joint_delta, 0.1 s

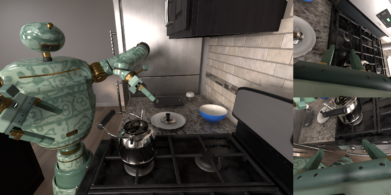R joints 72 49 -43 123 -107 87 -10, 433 -97 1136, 17 73 -66, 82 -47 -31, 110. L joints 140 56 -127 136 -156 91 106, 506 277 1124, 77 20 -60, 53 -72 45, 42. Torso joints 322. Camera 919 -151 1362, -68 64 -36, 70 72 -5

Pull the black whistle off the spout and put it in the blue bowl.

R500500499500499500500500 L512577463454538440389490
